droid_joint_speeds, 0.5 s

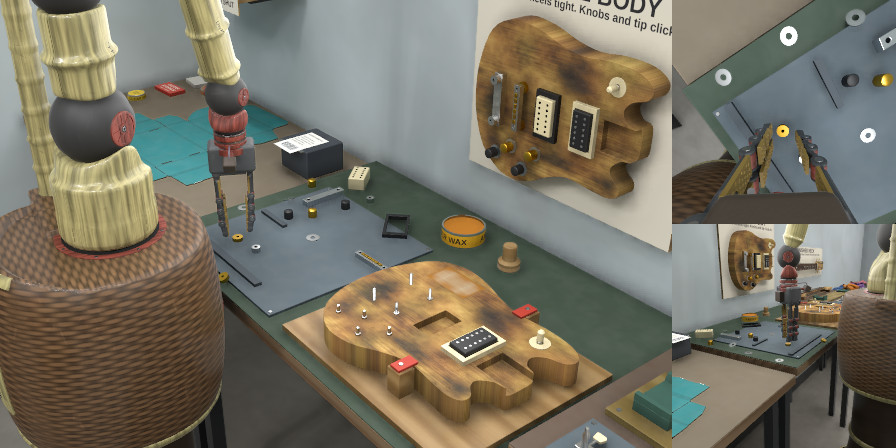R joints -36 -2 58 107 0 17 -34, 321 215 869, 0 0 -100, 94 -33 0, 36. Torso joints 287. Base. Camera -166 -1270 1695, 38 79 -47, 90 -44 -2

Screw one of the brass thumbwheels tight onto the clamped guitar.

[-0.01, 0.08, 0.05, -0.06, 0.00, -0.07, 0.00, 0.73, 0.000, 0.000, 0.000, 0.000]
